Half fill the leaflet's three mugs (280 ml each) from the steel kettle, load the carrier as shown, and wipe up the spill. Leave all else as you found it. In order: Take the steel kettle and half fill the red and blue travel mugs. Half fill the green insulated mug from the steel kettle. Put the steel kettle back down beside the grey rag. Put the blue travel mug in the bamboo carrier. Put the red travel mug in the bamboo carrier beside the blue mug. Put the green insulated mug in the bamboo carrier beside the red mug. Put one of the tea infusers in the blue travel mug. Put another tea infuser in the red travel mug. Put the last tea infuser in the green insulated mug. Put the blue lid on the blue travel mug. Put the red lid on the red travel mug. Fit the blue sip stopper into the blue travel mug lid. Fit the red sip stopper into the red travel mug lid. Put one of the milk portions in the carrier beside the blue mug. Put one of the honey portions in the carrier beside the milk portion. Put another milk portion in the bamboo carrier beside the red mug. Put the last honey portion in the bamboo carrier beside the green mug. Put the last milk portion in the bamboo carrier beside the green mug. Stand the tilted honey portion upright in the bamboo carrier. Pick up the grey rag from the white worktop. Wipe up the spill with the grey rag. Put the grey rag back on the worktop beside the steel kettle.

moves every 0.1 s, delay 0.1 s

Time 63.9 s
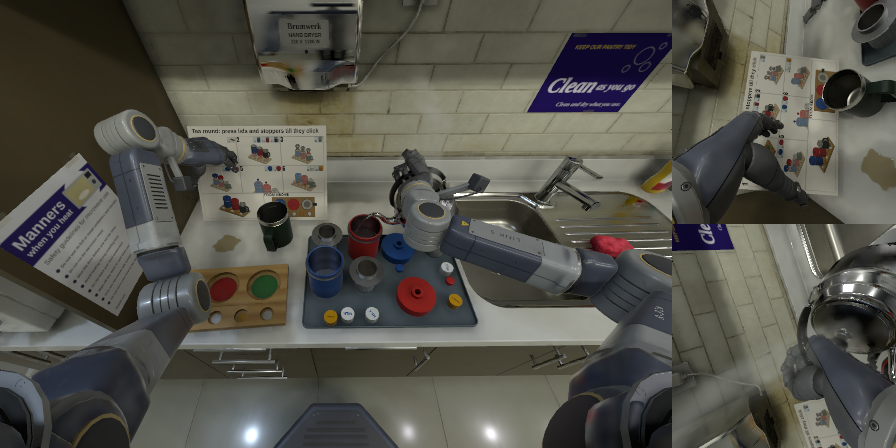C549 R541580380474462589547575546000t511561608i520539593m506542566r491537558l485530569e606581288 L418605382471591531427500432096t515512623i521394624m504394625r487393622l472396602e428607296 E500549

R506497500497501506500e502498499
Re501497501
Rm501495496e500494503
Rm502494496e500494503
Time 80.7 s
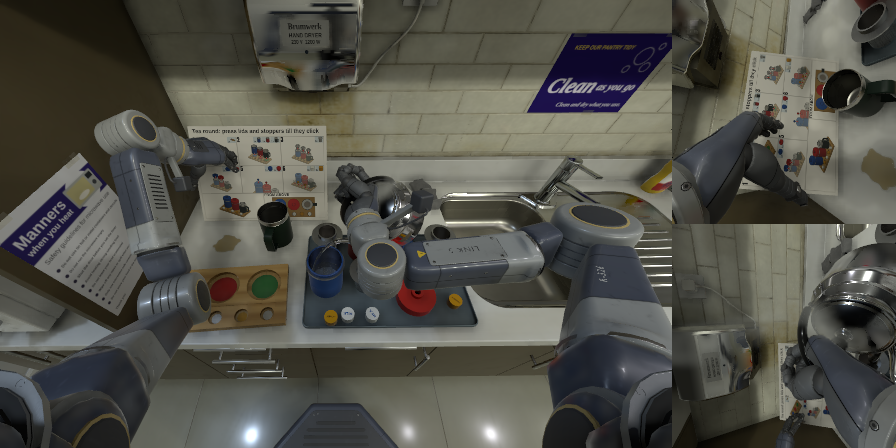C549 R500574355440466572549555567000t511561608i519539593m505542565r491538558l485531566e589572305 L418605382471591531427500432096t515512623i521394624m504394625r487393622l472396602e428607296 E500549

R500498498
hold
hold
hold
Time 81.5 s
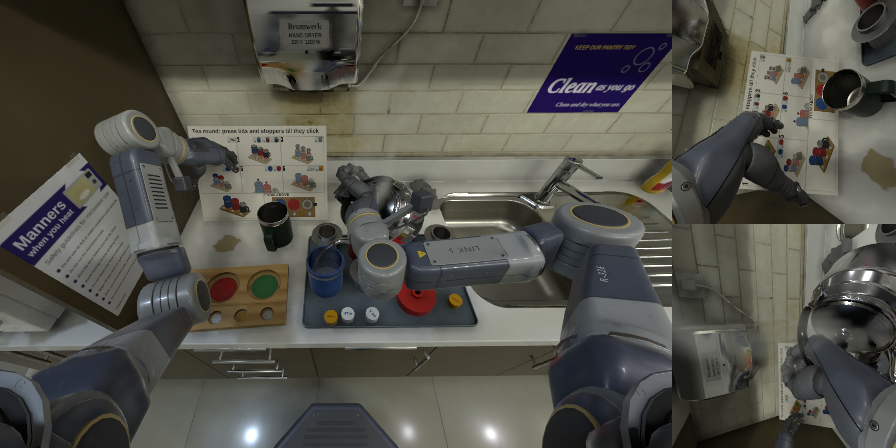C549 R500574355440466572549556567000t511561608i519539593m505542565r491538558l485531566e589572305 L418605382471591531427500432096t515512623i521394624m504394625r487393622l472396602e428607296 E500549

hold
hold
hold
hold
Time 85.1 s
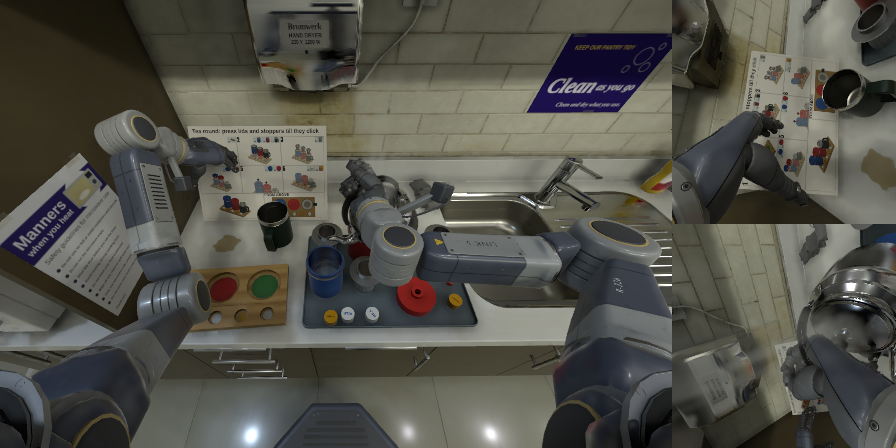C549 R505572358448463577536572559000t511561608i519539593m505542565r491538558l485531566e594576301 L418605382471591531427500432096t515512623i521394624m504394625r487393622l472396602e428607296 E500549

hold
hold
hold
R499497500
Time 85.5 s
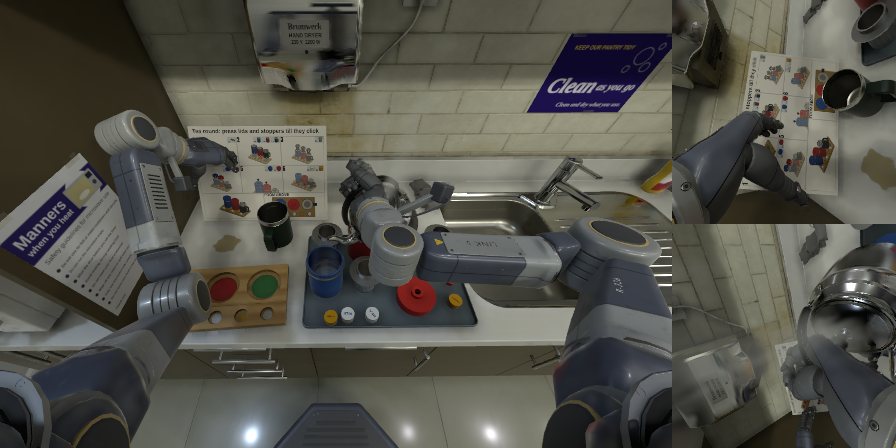C549 R505572358448463577536572559000t511561608i519539593m505542565r491538558l485531566e594576301 L418605382471591531427500432096t515512623i521394624m504394625r487393622l472396602e428607296 E500549

R494494504499502498500
R488491510500504498500
R478492520500507499500
R470495528499509499500
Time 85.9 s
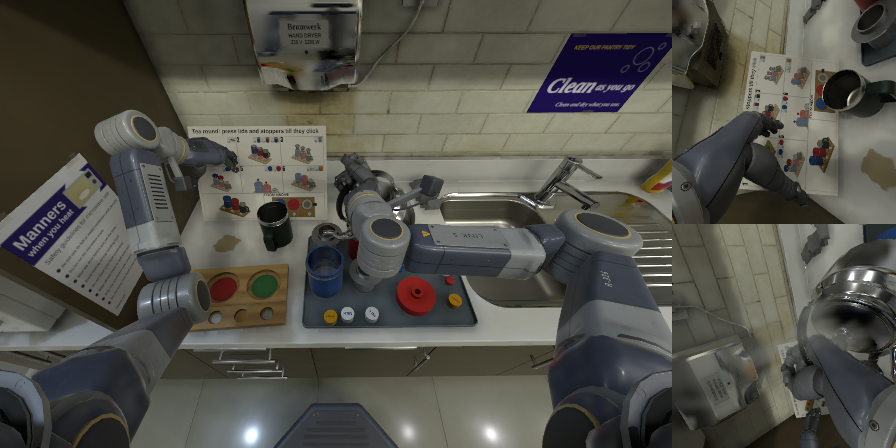C549 R502570362452462579538572558000t511561608i519539593m505542565r491538558l485531566e589576304 L418605382471591531427500432096t515512623i521394624m504394625r487393622l472396602e428607297 E500549

R466497531499510498500
R466498531499511498500
R468498530499511499500
R469498529499510499500
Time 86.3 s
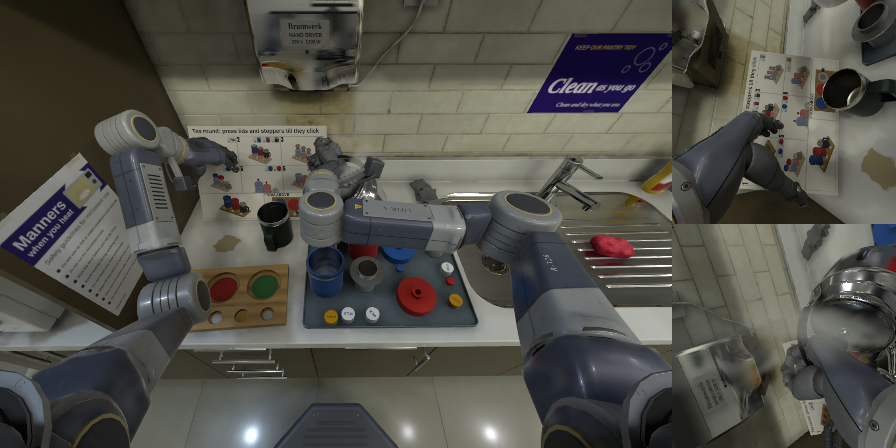C549 R488570376465463586547573551000t511561608i519539593m505542565r491538558l485531566e568574313 L418605382471591531427500432096t515512623i521394624m504394625r487393622l472396602e428607296 E500549

R470500528499511498500
R472504526499511498500
R480513518499510499500
R489520510499509499500
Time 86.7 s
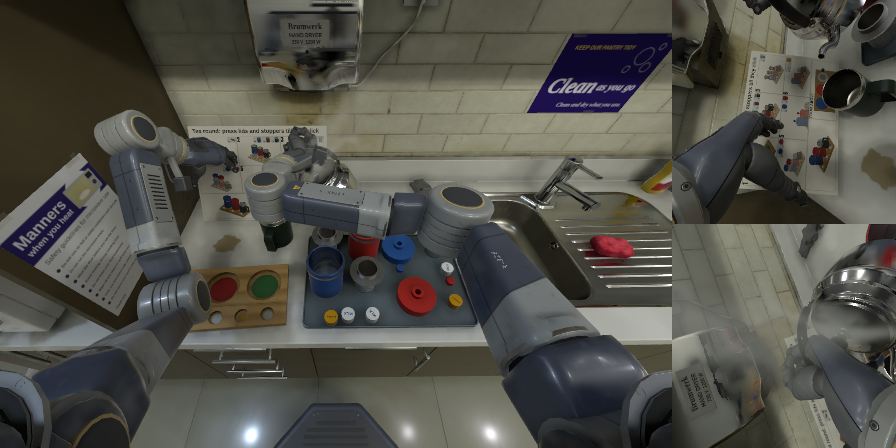C549 R475572389480462590554572543000t511561608i519539593m505542565r491538558l485531566e544573315 L418605382471591531427500432096t515512623i521394624m504394625r487393622l472396602e428607296 E500549

R497521504498507498500
R502516500498504498500
R503508498499502499500
hold
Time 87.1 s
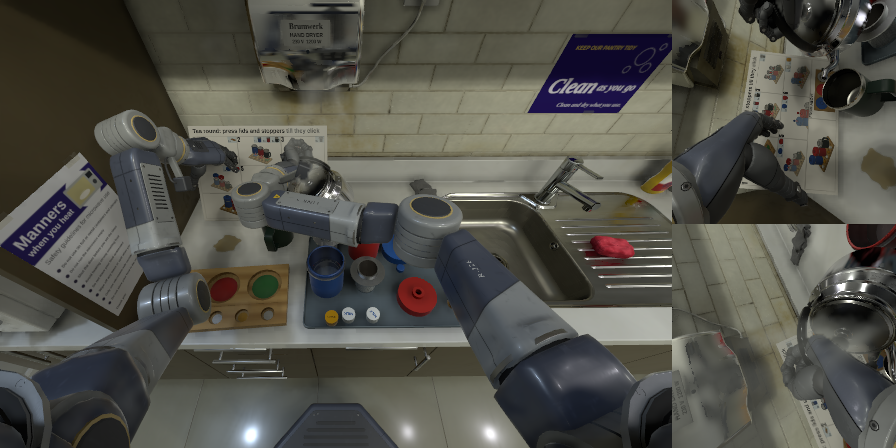C549 R474581391488462592558573538000t511561608i519539593m505542565r491538558l485531566e533576312 L418605382471591531427500432096t515512623i521394624m504394625r487393622l472396602e429607296 E500549

hold
hold
R501497499498500499500
hold
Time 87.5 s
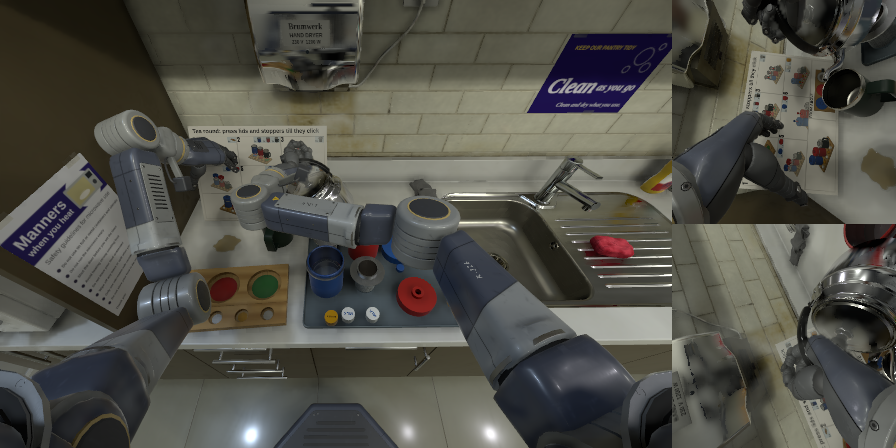C549 R474581391488462592558573537000t511561608i519539593m505542565r491538558l485531566e533576312 L418605382471591531427500432096t515512623i521394624m504394625r487393622l472396602e429607296 E500549

hold
hold
R501497498498500499500
hold
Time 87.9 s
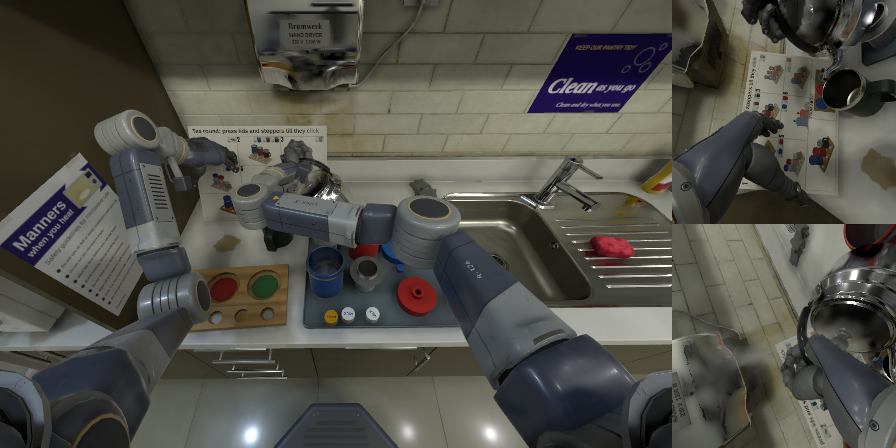C549 R474581391488463592557573537000t511561608i519539593m505542565r491538558l485531566e533576312 L418605382471591531427500432096t515512623i521394624m504394625r487393622l472396602e428607296 E500549

hold
hold
hold
hold
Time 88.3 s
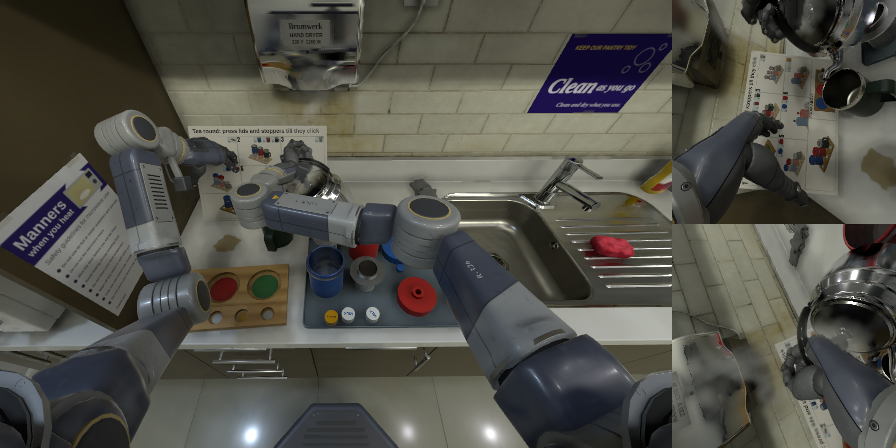C549 R474581391488463592557573537000t511561608i519539593m505542565r491538558l485531566e533576312 L418605382471591531427500432096t515512623i521394624m504394625r487393622l472396602e429607296 E500549

hold
hold
hold
hold
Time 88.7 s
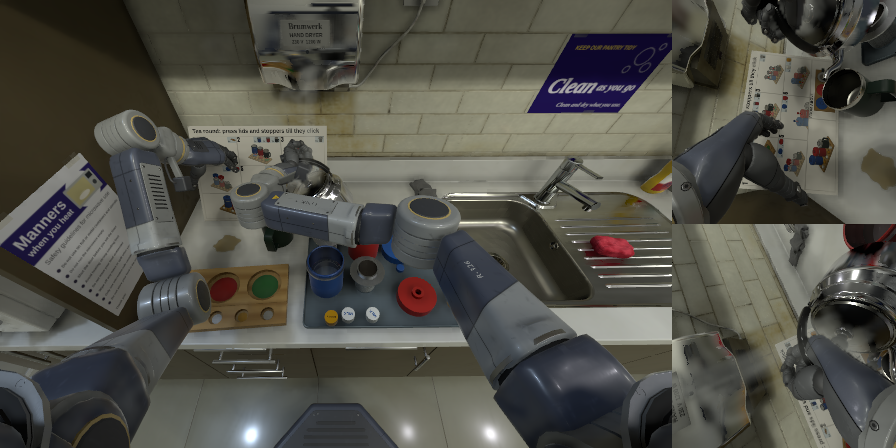C549 R474581391488463592557573537000t511561608i519539593m505542565r491538558l485531566e533576312 L418605382471591531427500432096t515512623i521394624m504394625r487393622l472396602e429607296 E500549

hold
hold
hold
hold
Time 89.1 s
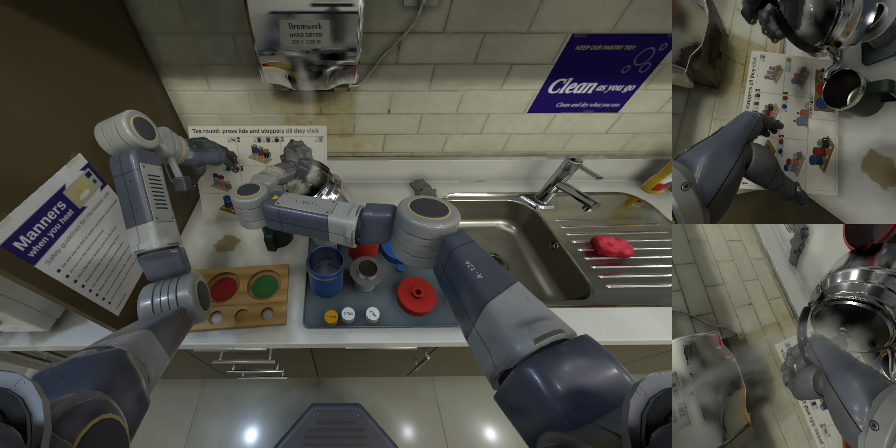C549 R474581391488463592557573537000t511561608i519539593m505542565r491538558l485531566e533576312 L418605382471591531427500432096t515512623i521394624m504394625r487393622l472396602e429607296 E500549

hold
hold
hold
hold
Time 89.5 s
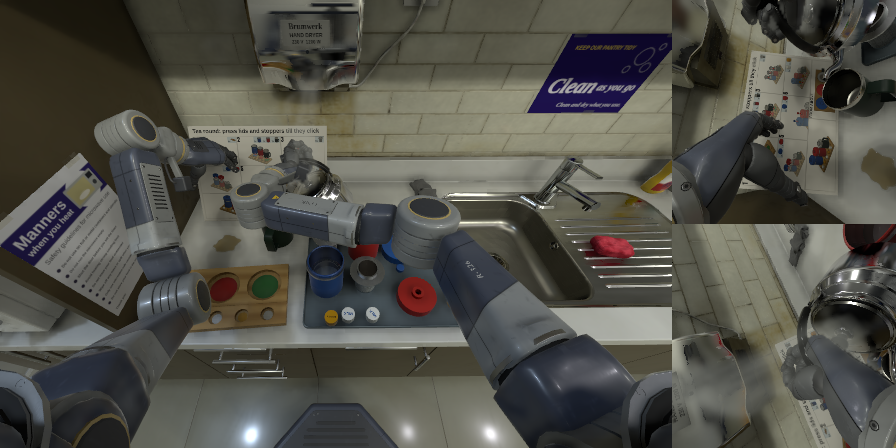C549 R474581391488463592557573537000t511561608i519539593m505542565r491538558l485531566e533576312 L418605382471591531427500432096t515512623i521394624m504394625r487393622l472396602e429607296 E500549

hold
hold
hold
hold
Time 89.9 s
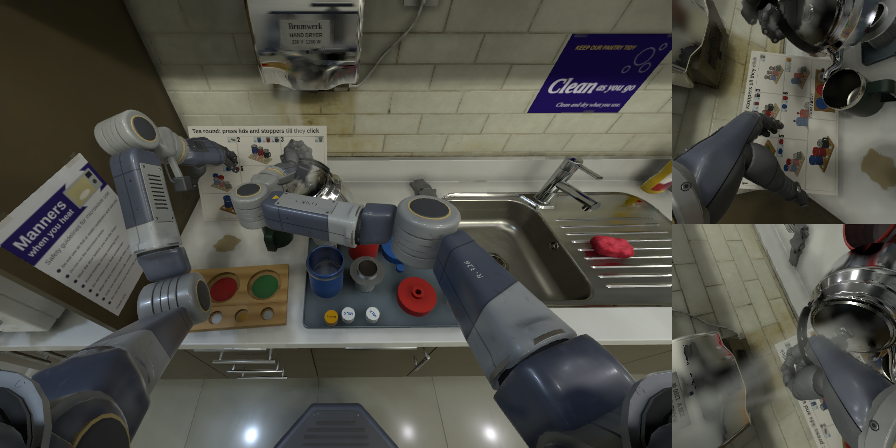C549 R474581391488463592557573537000t511561608i519539593m505542565r491538558l485531566e533576312 L418605382471591531427500432096t515512623i521394624m504394625r487393622l472396602e429607296 E500549

hold
hold
hold
R499497498499500496500
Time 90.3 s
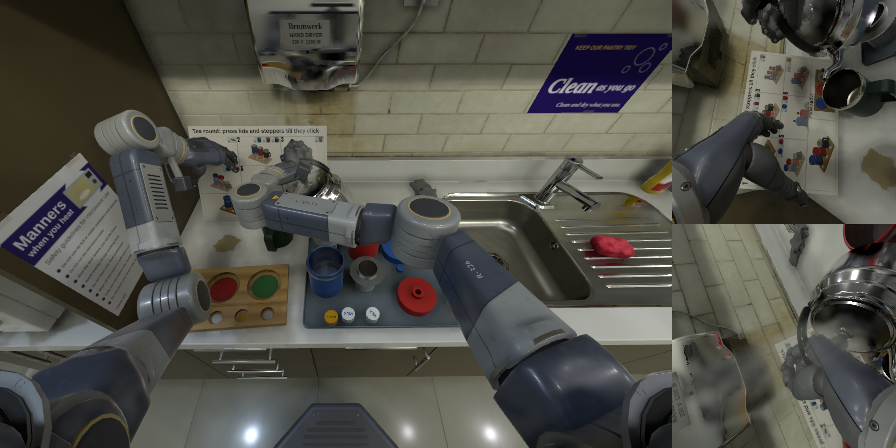C549 R474581391488463592557573537000t511561608i519539593m505542565r491538558l485531566e533576312 L418605382471591531427500432096t515512623i521394624m504394625r487393622l472396602e429607296 E500549

R497496498499500493500
R494495498498500491500
R493496497498500490500
R492496497498500489500
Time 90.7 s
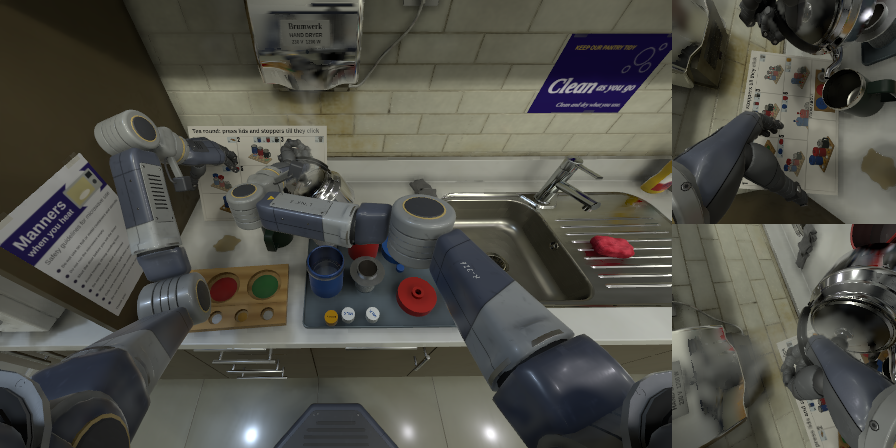C549 R471580390484464592565567537000t511561608i519539593m505542565r491538558l485531566e530575312 L418605382471591531427500432096t515512623i521394624m504394625r487393622l472396602e429607296 E500549

R492495497499500488500
R492495497499500488500
R493495498498500488500
R494495498498500490500
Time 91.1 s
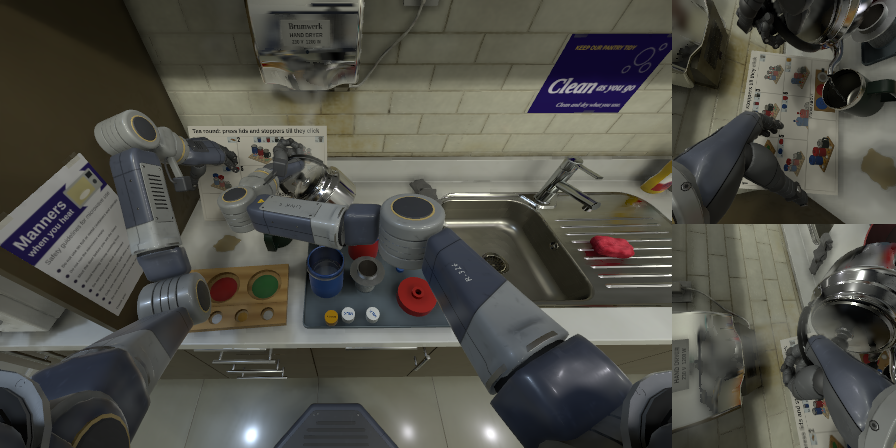C549 R467580390480467592573557537000t511561608i519539593m505542565r491538558l485531566e527574311 L418605382471591531427500432096t515512623i521394624m504394625r487393622l472396602e429607296 E500549

R495496498499500492500
hold
R500497498498500496500
R502497498498500497500
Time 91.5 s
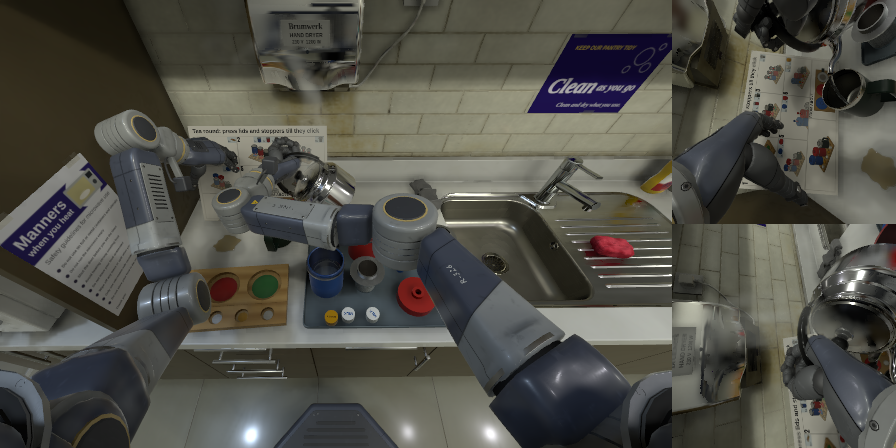C549 R465579390477468592578551537000t511561608i519539593m505542565r491538558l485531566e524573310 L418605382471591531427500432096t515512623i521394624m504394625r487393622l472396602e429607296 E500549

hold
hold
hold
hold
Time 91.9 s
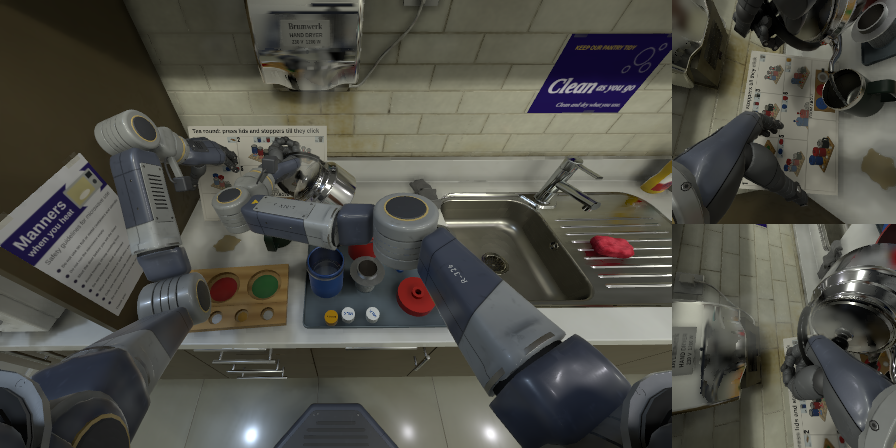C549 R465579390477469592578551536000t511561608i519539593m505542565r491538558l485531566e524573310 L418605382471591531427500432096t515512623i521394624m504394625r487393622l472396602e429607296 E500549

hold
hold
hold
hold
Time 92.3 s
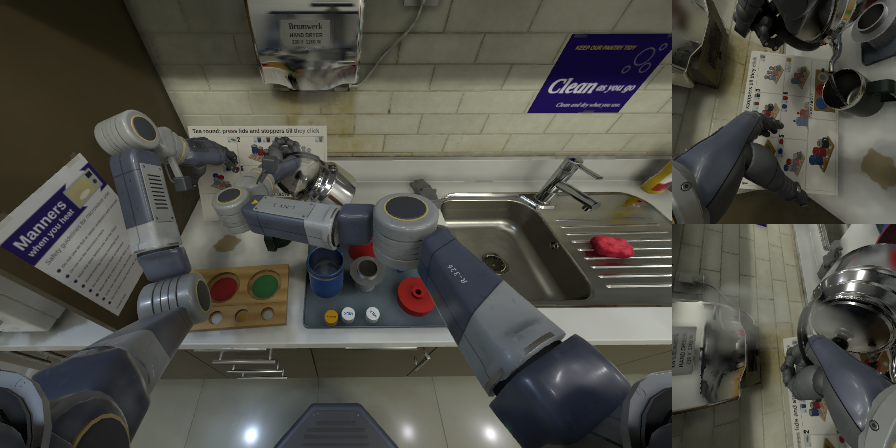C549 R465579390477469592578551536000t511561608i519539593m505542565r491538558l485531566e524573310 L418605382471591531427500432096t515512623i521394624m504394625r487393622l472396602e429607296 E500549

hold
R501498499499500497500
R500498499
R500498498499499497500
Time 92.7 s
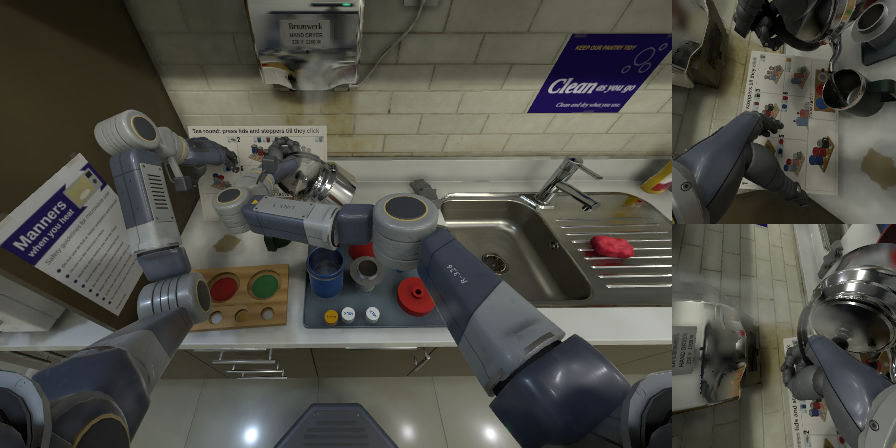C549 R465579390477469592578551537000t511561608i519539593m505542565r491538558l485531566e524573310 L418605382471591531427500432096t515512623i521394624m504394625r487393622l472396602e429607296 E500549

R500498498
R500498499498500496500
R499498499
R500498499499500497500
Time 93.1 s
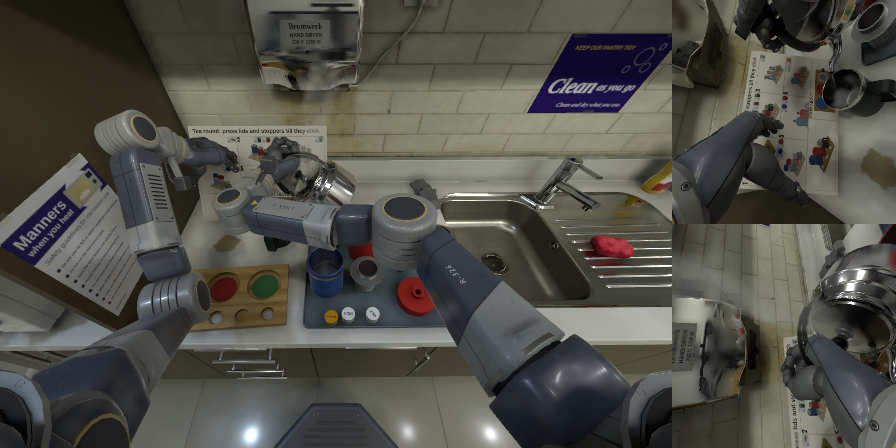C549 R464579390476470592579549537000t511561608i519539593m505542565r491538558l485531566e524573310 L418605382471591531427500432096t515512623i521394624m504394625r487393622l472396602e429607296 E500549

R501498499499500497500
hold
hold
hold
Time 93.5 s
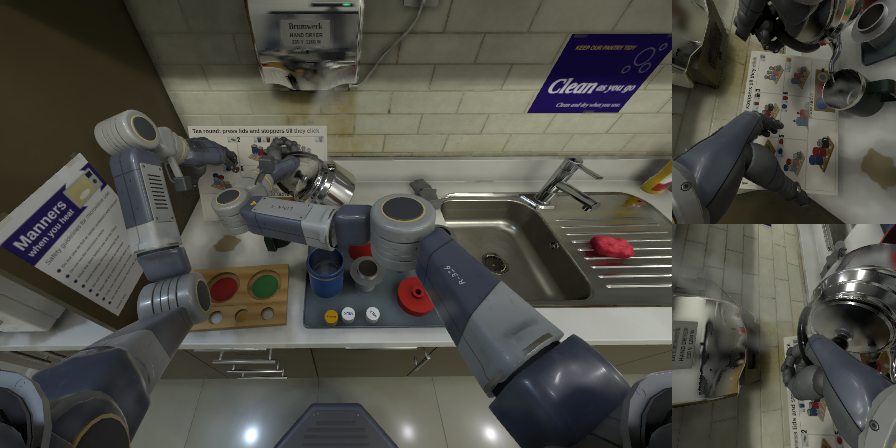C549 R464580390476470592579549537000t511561608i519539593m505542565r491538558l485531566e523573310 L418605382471591531427500432096t515512623i521394624m504394625r487393622l472396602e429607296 E500549

hold
hold
R502497498
hold
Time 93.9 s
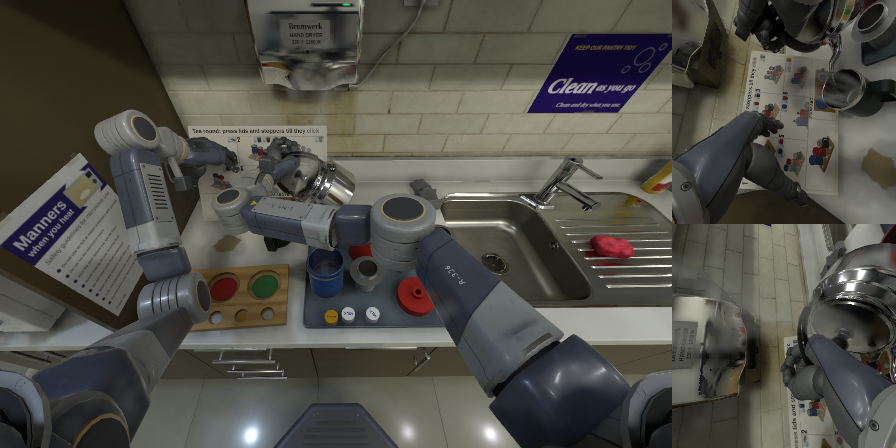C549 R464579390475470592579549537000t511561608i519539593m505542565r491538558l485531566e523573310 L418605382471591531427500432096t515512623i521394624m504394625r487393622l472396602e429607296 E500549

hold
hold
hold
hold
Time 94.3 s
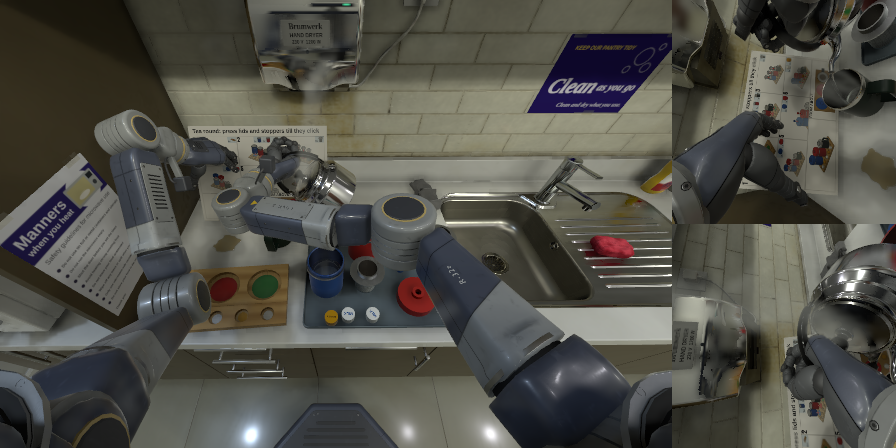C549 R464579390476470592579549537000t511561608i519539593m505542565r491538558l485531566e524573310 L418605382471591531427500432096t515512623i521394624m504394625r487393622l472396602e429607296 E500549

hold
hold
hold
hold
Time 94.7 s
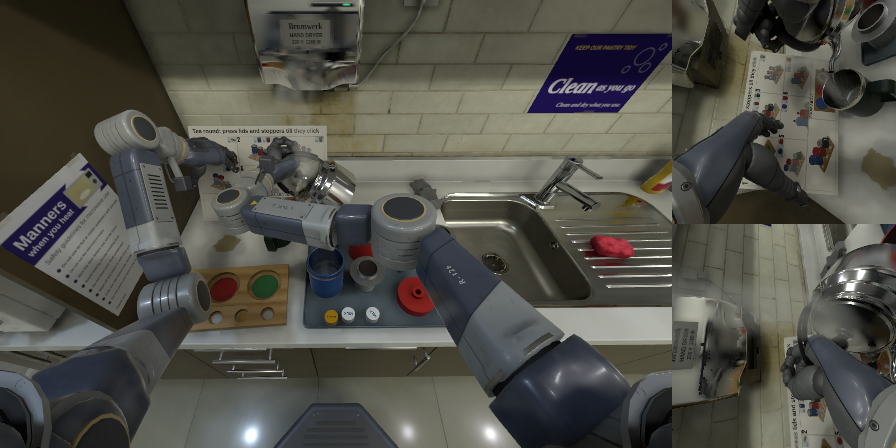C549 R464579390476470592579549537000t511561608i519539593m505542565r491538558l485531566e524573310 L418605382471591531427500432096t515512623i521394624m504394625r487393622l472396602e429607296 E500549

hold
hold
R501497499499500497500
R500497499
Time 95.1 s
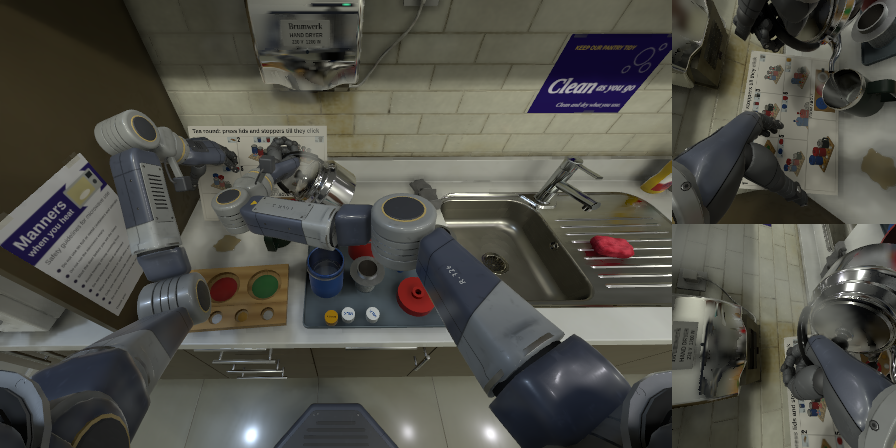C549 R464579390475470592579548537000t511561608i519539593m505542565r491538558l485531566e524573310 L418605382471591531427500432096t515512623i521394624m504394625r487393622l472396602e429607296 E500549

R499497498499500497500
R499498498499500496500
R499498498
R498497498499500497500
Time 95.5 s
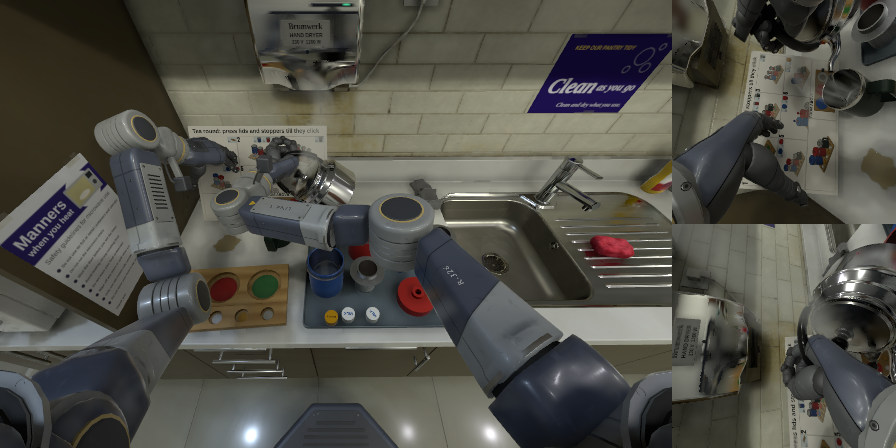C549 R463579390475470592581546537000t511561608i519539593m505542565r491538558l485531566e523573310 L418605382471591531427500432096t515512623i521394624m504394625r487393622l472396602e429607296 E500549

R498497499498500496500
R499497499
R500498499499500497500
R500498498499500497500
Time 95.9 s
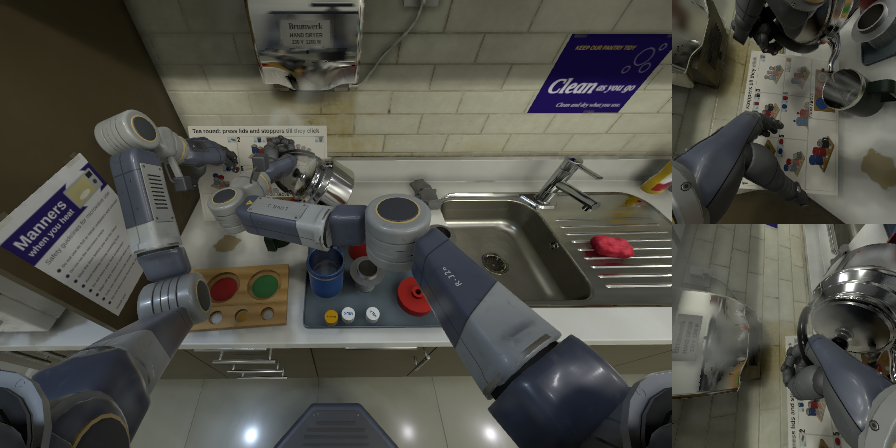C549 R462579390474471592581545537000t511561608i519539593m505542565r491538558l485531566e521573309 L418605382471591531427500432096t515512623i521394624m504394625r487393622l472396602e429607296 E500549

hold
hold
hold
hold
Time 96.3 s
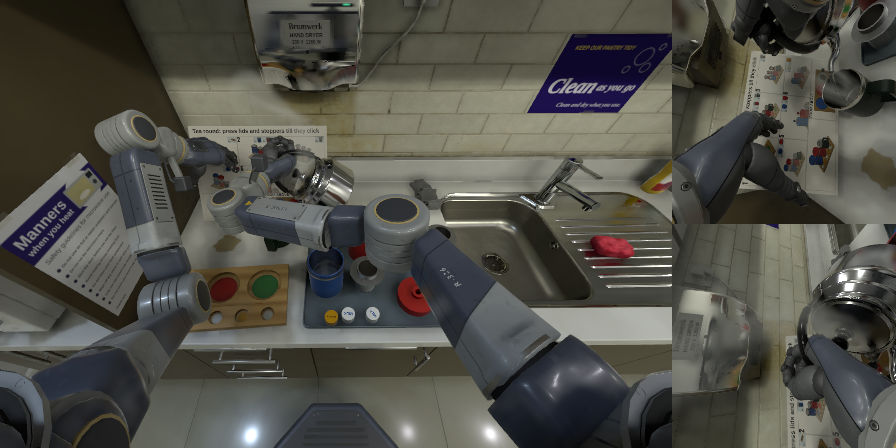C549 R461579390474471592582544537000t511561608i519539593m505542565r491538558l485531566e521573309 L418605382471591531427500432096t515512623i521394624m504394625r487393622l472396602e429607296 E500549

hold
hold
hold
R501498499
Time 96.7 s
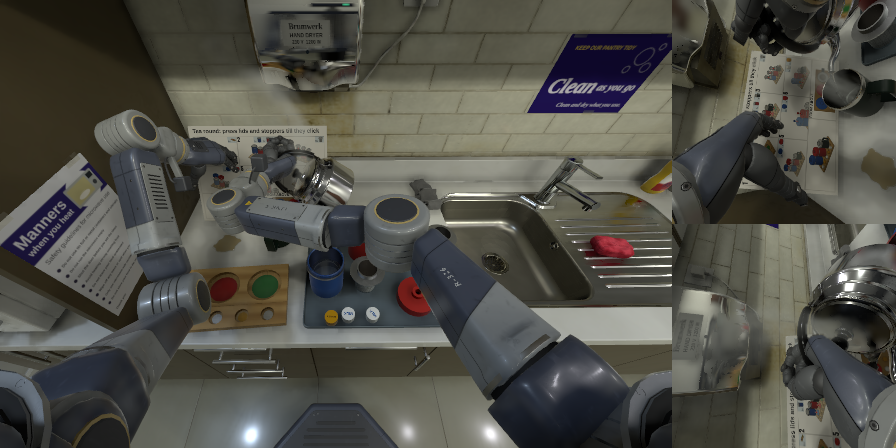C549 R461579390474471592582544537000t511561608i519539593m505542565r491538558l485531566e521573309 L418605382471591531427500432096t515512623i521394624m504394625r487393622l472396602e429607296 E500549

hold
hold
hold
R501498498499500497500
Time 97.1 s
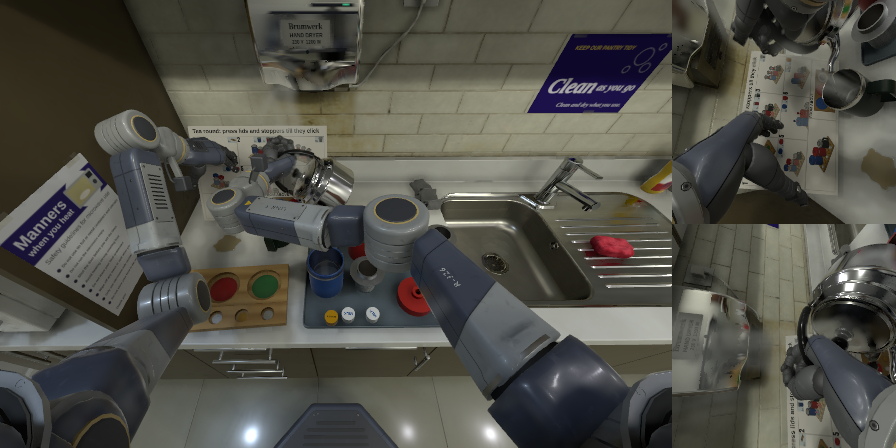C549 R461579390474471592582544537000t511561608i519539593m505542565r491538558l485531566e521573309 L418605382471591531427500432096t515512623i521394624m504394625r487393622l472396602e429607296 E500549

hold
R500498499499500497500
R499498499499500497500
R499498499499500496500
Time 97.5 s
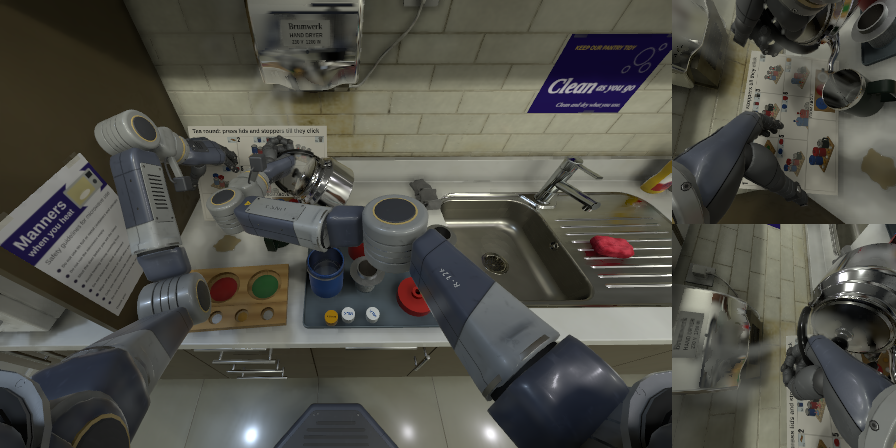C549 R461579390474472592582543537000t511561608i519539593m505542565r491538558l485531566e520573309 L418605382471591531427500432096t515512623i521394624m504394625r487393622l472396602e429607296 E500549

R499498499499500496500
hold
R500498498499500497500
R500498499499500496500
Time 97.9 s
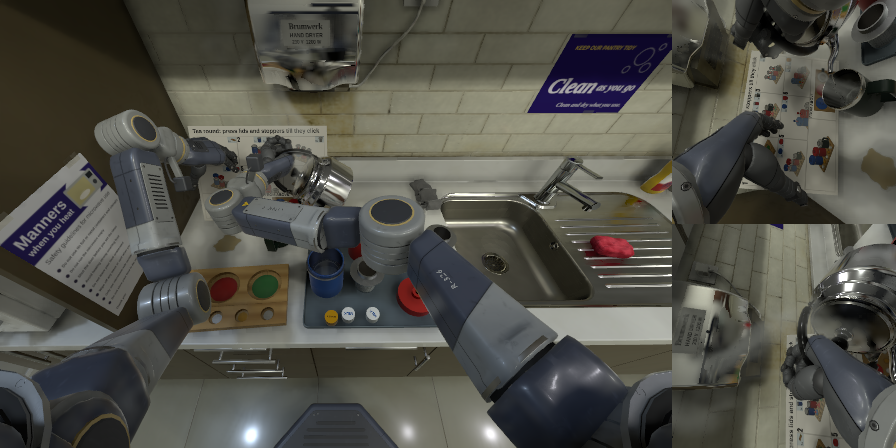C549 R460579391473472592583541537000t511561608i519539593m505542565r491538558l485531566e519573308 L418605382471591531427500432096t515512623i521394624m504394625r487393622l472396602e429607296 E500549

R500498499
hold
hold
hold
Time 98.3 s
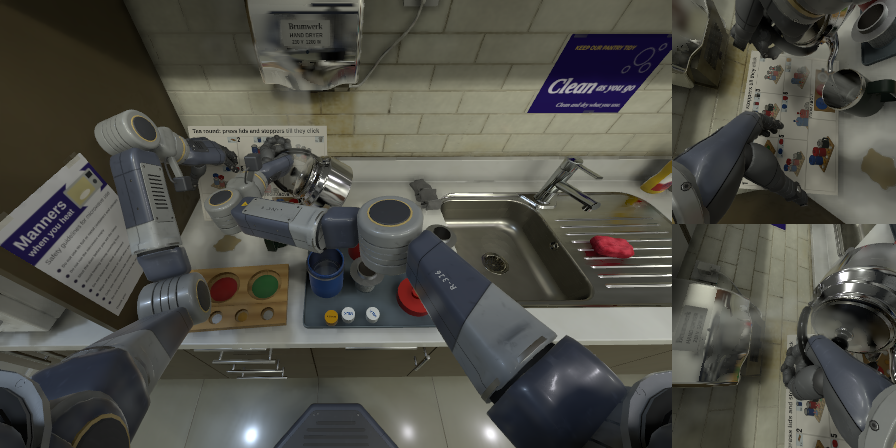C549 R459579391473472592584540537000t511561608i519539593m505542565r491538558l485531566e519573308 L418605382471591531427500432096t515512623i521394624m504394625r487393622l472396602e429607296 E500549

hold
hold
hold
hold
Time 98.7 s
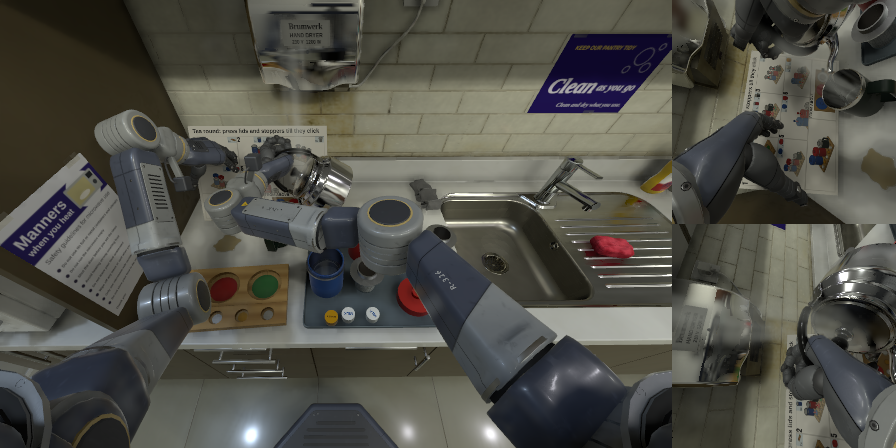C549 R459579391473473592584540537000t511561608i519539593m505542565r491538558l485531566e519573308 L418605382471591531427500432096t515512623i521394624m504394625r487393622l472396602e429607296 E500549

hold
hold
hold
hold
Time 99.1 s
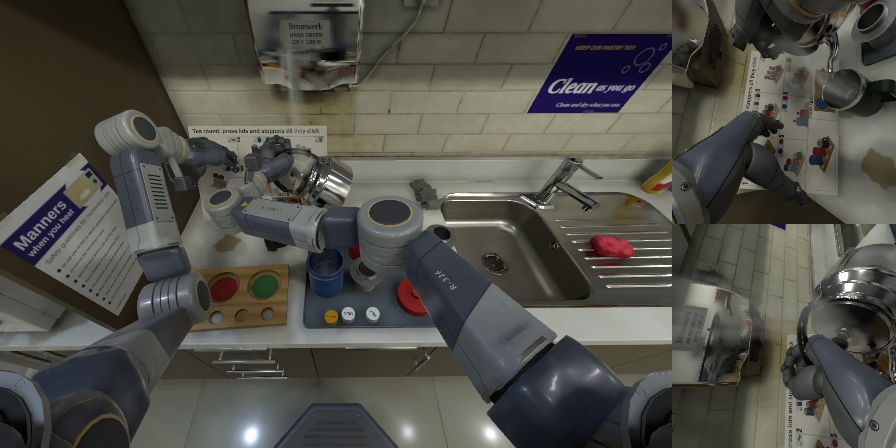C549 R459579391473473592584540537000t511561608i519539593m505542565r491538558l485531566e519573308 L418605382471591531427500432096t515512623i521394624m504394625r487393622l472396602e429607296 E500549

hold
hold
hold
hold
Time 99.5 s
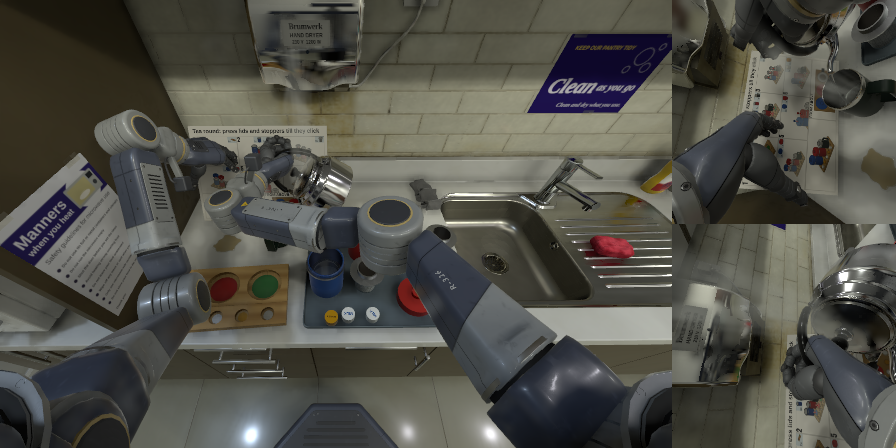C549 R459579391472473592584540537000t511561608i519539593m505542565r491538558l485531566e519573308 L418605382471591531427500432096t515512623i521394624m504394625r487393622l472396602e429607296 E500549

hold
hold
hold
hold
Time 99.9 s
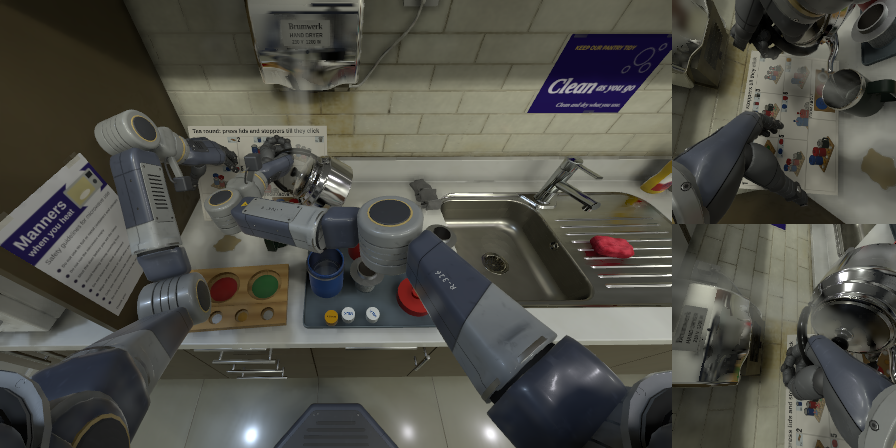C549 R459579391472473592584540537000t511561608i519539593m505542565r491538558l485531566e519573308 L418605382471591531427500432096t515512623i521394624m504394625r487393622l472396602e429607296 E500549

hold
hold
hold
hold
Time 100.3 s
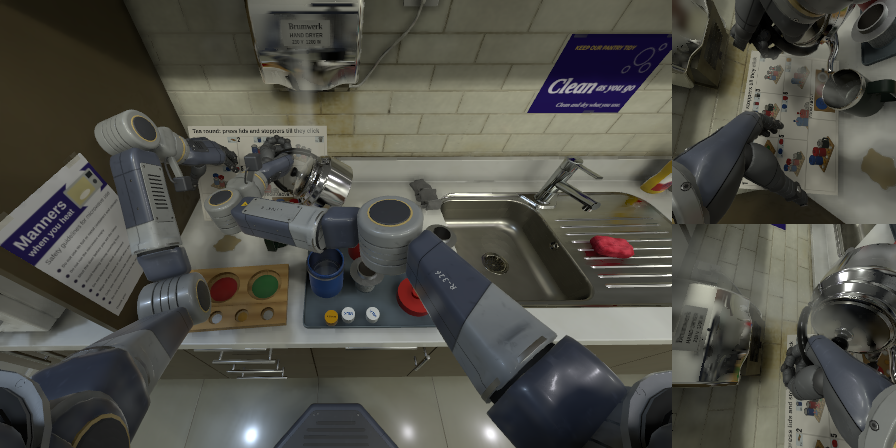C549 R459579391472473592584540537000t511561608i519539593m505542565r491538558l485531566e519573308 L418605382471591531427500432096t515512623i521394624m504394625r487393622l472396602e429607296 E500549

R502498498499500499500
R508500498499500506500
R515502498499501513500
R518503498499501517500
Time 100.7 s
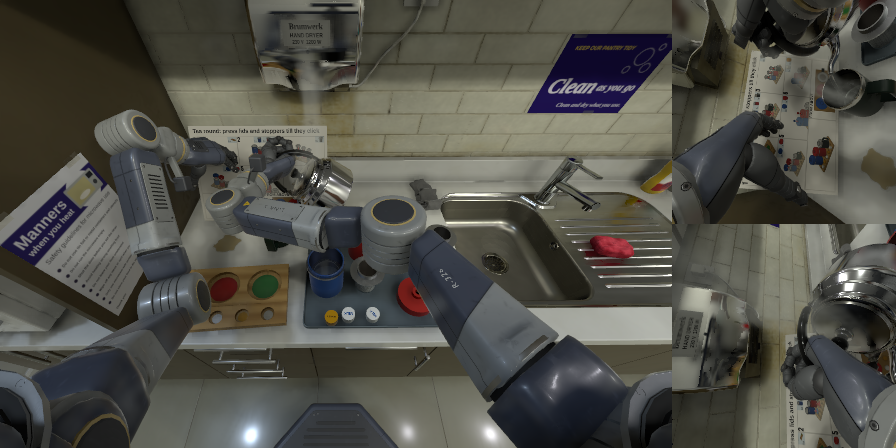C549 R462580391475471592581546537000t511561608i519539593m505542565r491538558l485531566e520573309 L418605382471591531427500432096t515512623i521394624m504394625r487393622l472396602e429607296 E500549

R516502498500500516500
R510500498500500509500
hold
R501498498499500499500
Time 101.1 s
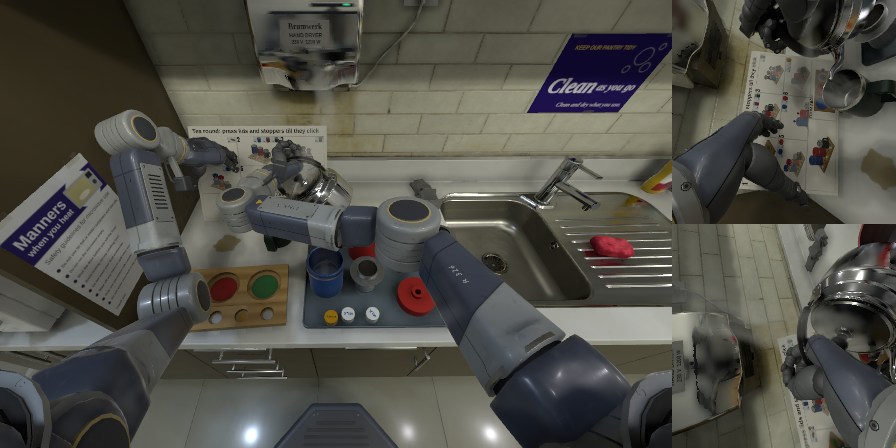C549 R467581390482466592570561537000t511561608i519539593m505542565r491538558l485531566e525575310 L418605382471591531427500432096t515512623i521394624m504394625r487393622l472396602e428607296 E500549

hold
hold
hold
R502498499499500500500
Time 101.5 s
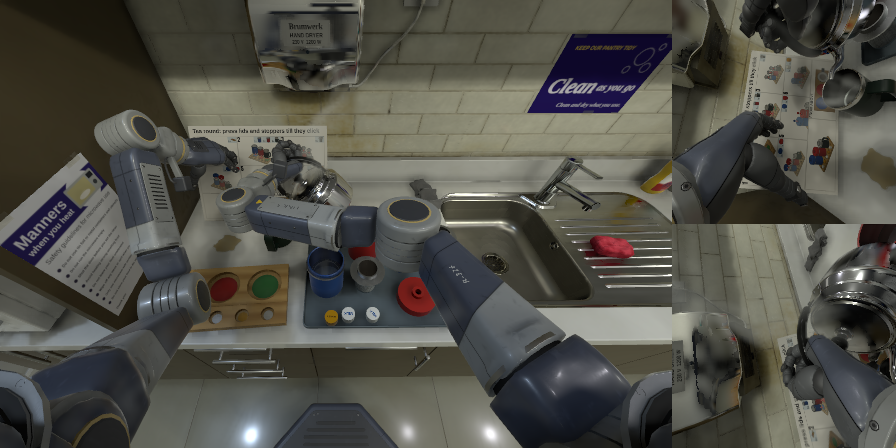C549 R467581390482466592570561537000t511561608i519539593m505542565r491538558l485531566e526575311 L418605382471591531427500432096t515512623i521394624m504394625r487393622l472396602e429607296 E500549

hold
hold
hold
hold
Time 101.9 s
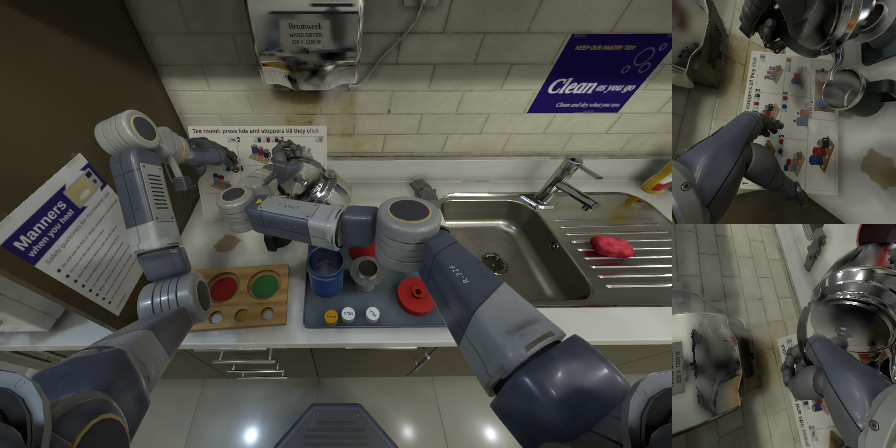C549 R467581390482466592569562537000t511561608i519539593m505542565r491538558l485531566e526575310 L418605382471591531427500432096t515512623i521394624m504394625r487393622l472396602e429607296 E500549

hold
hold
hold
hold
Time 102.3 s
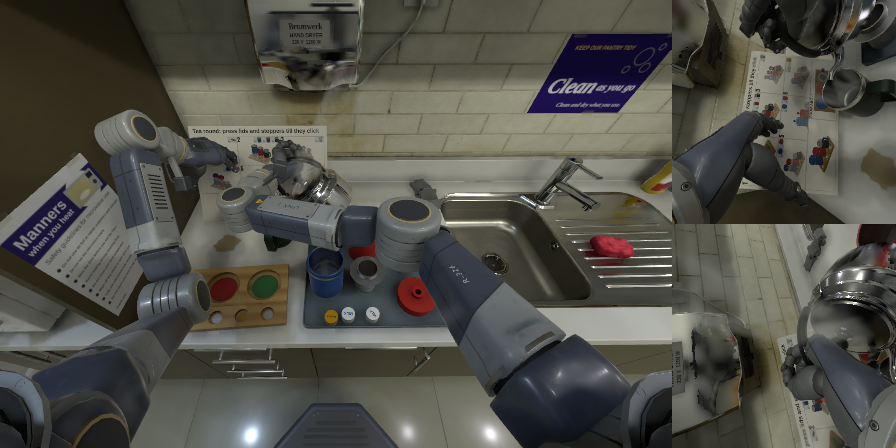C549 R467581390482466592569562537000t511561608i519539593m505542565r491538558l485531566e526575310 L418605382471591531427500432096t515512623i521394624m504394625r487393622l472396602e429607296 E500549

hold
hold
hold
hold
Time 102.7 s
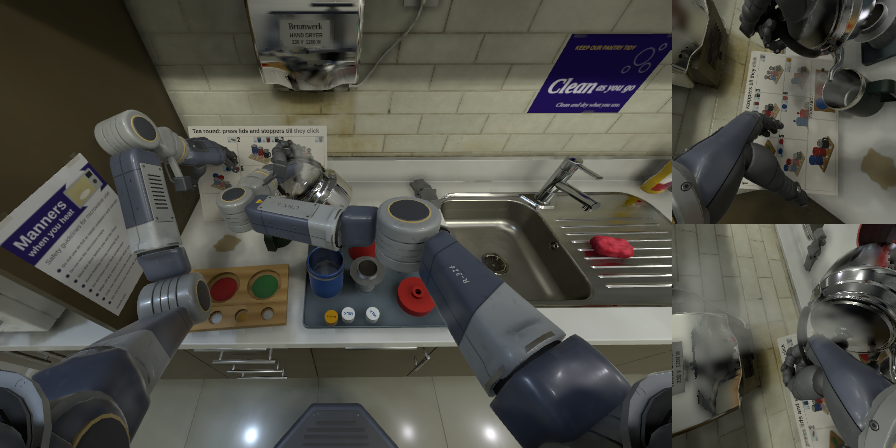C549 R467581390482466592570562537000t511561608i519539593m505542565r491538558l485531566e526575310 L418605382471591531427500432096t515512623i521394624m504394625r487393622l472396602e429607296 E500549

hold
hold
hold
hold
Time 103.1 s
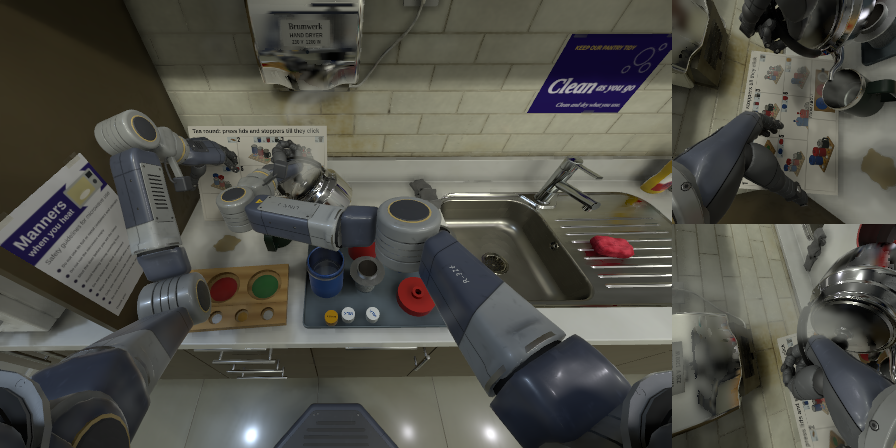C549 R467581390482466592569562537000t511561608i519539593m505542565r491538558l485531566e526575310 L418605382471591531427500432096t515512623i521394624m504394625r487393622l472396602e429607296 E500549

R510495498499500502500
R520491498499500506500e521498507
R530488499500501510500e529496509
R535486499500500512500e534497509
